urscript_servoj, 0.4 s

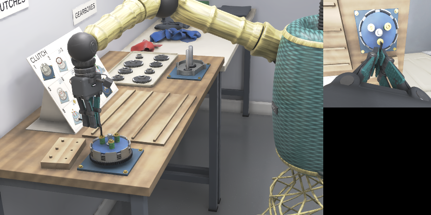R joints 115 11 71 76 121 80 -79, 810 131 122, -3 8 -100, 67 74 4, 4. Torso joints 485. Base. Camera 714 1639 793, -7 -92 -39, -100 9 -3
servoj([2.0035, 0.1851, 1.2397, 1.3178, 2.1187, 1.4042, -1.3869])
rq_move(247)
set_torso([0.485])
set_base([0.000, 0.000, 0.0000])

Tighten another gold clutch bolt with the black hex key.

servoj([2.0192, 0.1924, 1.2168, 1.3449, 2.1214, 1.3785, -1.2421])
rq_move(255)
set_base([0.000, 0.000, -0.0002])
